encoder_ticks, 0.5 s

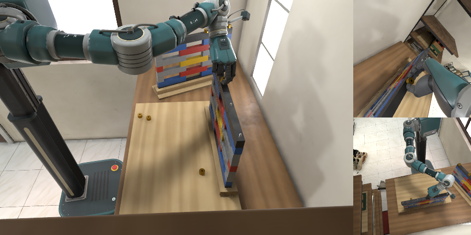R joints 87 19 -82 58 51 -113 117, 678 -181 298, 0 1 -100, 6 -100 -1, 14, tips 14 32 124, 23 61 125, 7 62 125, -10 43 56, -22 42 51. Torso joints 770. Base. Camera 417 -797 743, 11 71 -70, 99 -17 -2
3036,2268,1113,2707,2631,762,3374,14,14,32,124,23,61,125,7,62,125,-10,43,56,-22,42,51,770,0,0,2048

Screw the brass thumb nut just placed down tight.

3057,2383,1073,2903,2633,904,3176,21,14,29,124,23,65,125,7,65,126,-10,41,56,-22,41,51,765,0,0,2048
